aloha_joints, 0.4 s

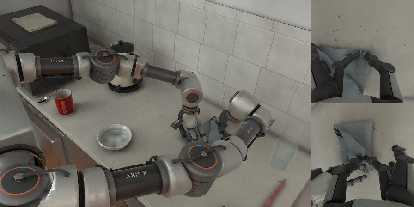R joints 78 16 -81 35 -83 68 -83, 773 -114 88, 18 36 -92, 15 -93 -34, 0, tips 0 -7 145, 23 78 145, 0 10 147, -23 78 145. L joints 83 -5 -113 29 -73 74 130, 684 -5 18, 0 0 -100, -12 99 0, 8, tips 0 13 144, 23 -103 129, 0 -12 146, -23 -98 133. Torso joints 753. Base. Camera 108 -647 857, 43 66 -61, 84 -54 1
[1.455, -0.094, -1.974, 0.499, -1.278, 1.283, 2.265, 0.06, 0.000, 0.013, 0.144, 0.023, -0.103, 0.129, 0.000, -0.012, 0.146, -0.023, -0.098, 0.133, 1.368, 0.276, -1.412, 0.607, -1.452, 1.188, -1.441, 0.00, 0.000, -0.007, 0.145, 0.023, 0.078, 0.145, 0.000, 0.010, 0.147, -0.023, 0.078, 0.145, 0.753, 0.000, 0.000, 0.000]

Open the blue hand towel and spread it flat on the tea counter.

[1.450, -0.097, -1.974, 0.490, -1.277, 1.282, 2.259, 0.00, 0.000, 0.008, 0.145, 0.023, -0.103, 0.129, 0.000, -0.006, 0.147, -0.023, -0.102, 0.129, 1.367, 0.273, -1.411, 0.600, -1.450, 1.189, -1.445, 0.00, 0.000, 0.024, 0.122, 0.023, 0.078, 0.145, 0.000, -0.039, 0.108, -0.023, 0.078, 0.145, 0.752, 0.000, 0.000, 0.000]
